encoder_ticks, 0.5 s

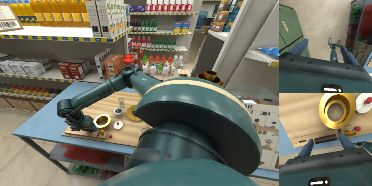R joints 75 44 -96 95 -113 82 127, 481 -249 871, 7 -20 -98, -95 -32 0, 82. L joints -35 126 35 95 118 -83 24, 452 369 1133, 0 0 -100, 0 -100 0, 110. Torso joints 445. Base. Head -63 38. Camera 69 -77 1386, 36 -70 -62, -89 -46 0
2900,2544,957,3128,766,2980,3495,82,1653,3477,2449,3126,3394,1101,2320,110,445,0,0,2048,1332,2480

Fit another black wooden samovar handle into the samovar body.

2890,2539,954,3117,758,2969,3494,82,1653,3477,2449,3126,3394,1101,2320,110,445,0,0,2048,1334,2480
